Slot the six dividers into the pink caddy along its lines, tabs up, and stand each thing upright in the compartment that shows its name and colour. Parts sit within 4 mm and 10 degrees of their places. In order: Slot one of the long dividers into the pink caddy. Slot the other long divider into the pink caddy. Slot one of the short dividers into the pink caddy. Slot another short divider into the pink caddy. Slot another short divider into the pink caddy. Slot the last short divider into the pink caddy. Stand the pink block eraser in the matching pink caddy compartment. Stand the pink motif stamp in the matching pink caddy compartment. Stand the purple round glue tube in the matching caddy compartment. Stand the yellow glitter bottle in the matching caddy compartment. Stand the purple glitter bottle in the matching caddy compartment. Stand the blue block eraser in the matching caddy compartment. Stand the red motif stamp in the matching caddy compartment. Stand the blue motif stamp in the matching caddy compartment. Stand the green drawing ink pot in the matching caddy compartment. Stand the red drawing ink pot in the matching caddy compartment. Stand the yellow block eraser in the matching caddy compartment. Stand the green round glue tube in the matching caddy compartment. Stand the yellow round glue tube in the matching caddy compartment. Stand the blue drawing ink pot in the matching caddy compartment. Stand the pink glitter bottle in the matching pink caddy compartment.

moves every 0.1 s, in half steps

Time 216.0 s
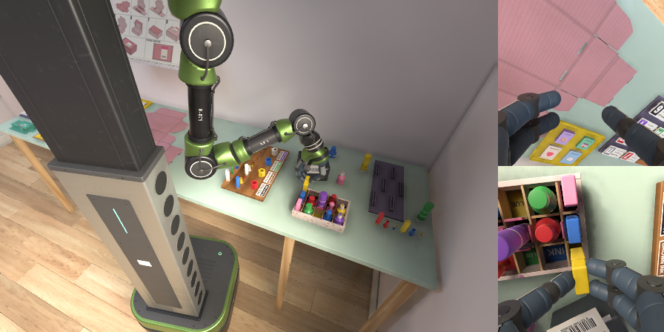C542 R552671421493600505411491544009t500487644i512513646m488513646e460639412 L330651520481596521402483491039t500529645i512473646m488473646e367640433

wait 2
R500500498502502498500
R500512498
R500524498
R500538498
R498544498
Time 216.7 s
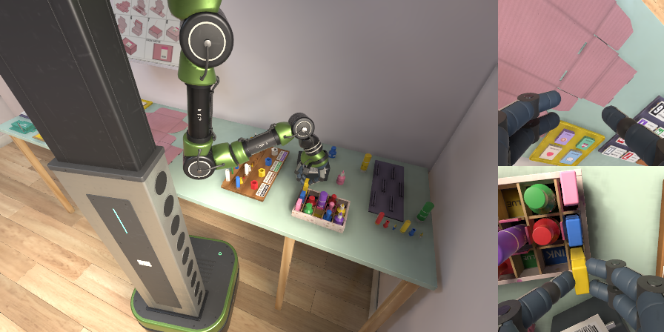C542 R553676421494600506411492545009t500487644i512513646m488513646e458639412 L330651520481596521402483491039t500529645i512473646m488473646e367640433

R498542498
R498534498
R500522498
R500514498
Ri500487494m500489496
